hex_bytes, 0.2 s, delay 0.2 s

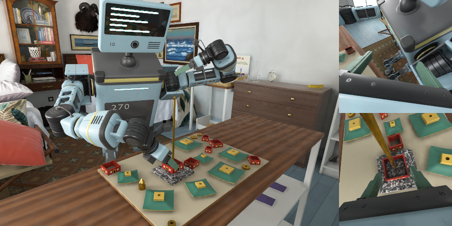R 2 409 713, 48 75 45, 68 0 -73, 70. L 47 106 1043, -86 50 13, 15 -1 99, 110. Base. Camera 477, 1 29 96, 100 -2 0

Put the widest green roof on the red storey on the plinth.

8325FE7E47F77FC7FE726800800800800800800000800800800
